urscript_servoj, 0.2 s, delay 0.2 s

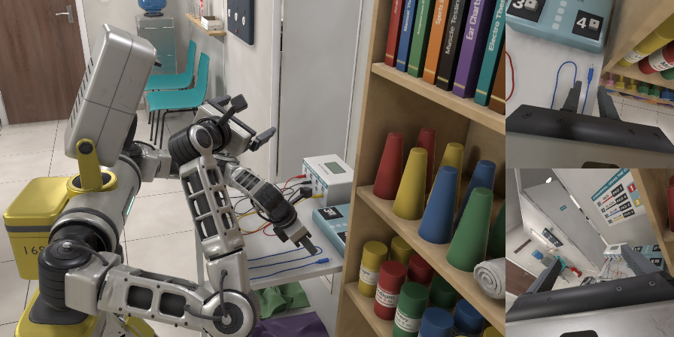R joints 81 17 -29 124 -119 74 59, 370 42 1301, 49 87 -7, 77 -47 -42, 110. L joints 69 28 -72 102 -142 99 81, 536 121 907, 55 18 -82, 30 -95 0, 30. Torso joints 360. Base. Camera 347 -863 1635, 3 89 -45, 100 -4 1
servoj([1.4109, 0.2882, -0.5140, 2.1715, -2.0761, 1.2966, 1.0305]) # right
rq_move(0) # right
servoj([1.2130, 0.4826, -1.2495, 1.7862, -2.4749, 1.7196, 1.4170]) # left
rq_move(185) # left
set_torso([0.360])
set_base([0.000, 0.000, 0.0000])

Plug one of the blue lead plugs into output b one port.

servoj([1.2054, 0.4834, -1.2533, 1.7847, -2.4812, 1.7107, 1.4185]) # left
set_base([0.000, 0.000, -0.0001])
